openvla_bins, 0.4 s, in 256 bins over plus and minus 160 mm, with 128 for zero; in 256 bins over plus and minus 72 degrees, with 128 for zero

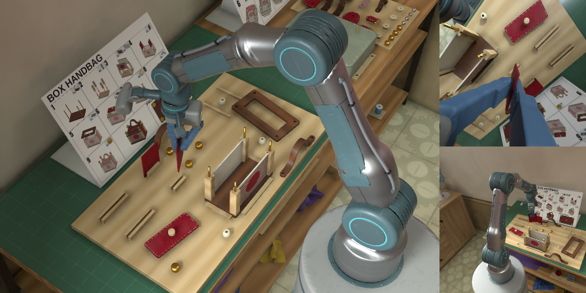R -102 -3 1590, 0 64 77, -99 -10 8, 3. Camera 1404, 0 -65 -76

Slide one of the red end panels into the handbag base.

170 121 79 128 90 82 0
